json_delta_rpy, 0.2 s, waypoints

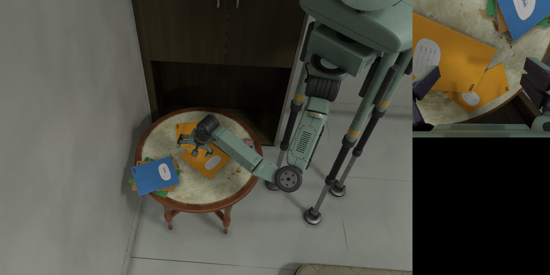R 573 -330 612, 4 -35 -94, 50 -81 32, 120. Base. Camera 1202 410 1933, -43 -45 -79, -72 69 0

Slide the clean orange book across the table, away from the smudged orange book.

{"arm": {"position": {"x": -54.2, "y": 18.6, "z": -70.0}, "rotation": {"roll": 19.6, "pitch": 2.2, "yaw": 3.4}}, "base": {"forward": -0.1, "left": 0.1, "turn_left": 0.0}}
